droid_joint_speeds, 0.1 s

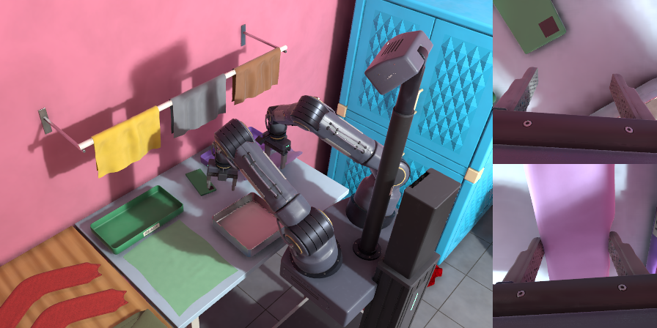R joints -47 70 -66 92 -130 -56 62, 510 -144 90, 0 0 -100, 100 1 0, 72. L joints -7 55 7 85 -41 43 -5, 563 97 69, 14 0 -99, -70 -70 -10, 82. Torso joints 511. Base. Camera -486 996 1351, 54 -53 -65, -69 -72 2

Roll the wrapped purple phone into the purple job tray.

[0.25, 0.17, 0.08, -0.42, 0.05, -0.05, 0.05, 0.40, 0.00, 0.00, 0.00, 0.01, 0.00, 0.00, 0.00, 0.25, 0.000, 0.000, 0.000, 0.00]
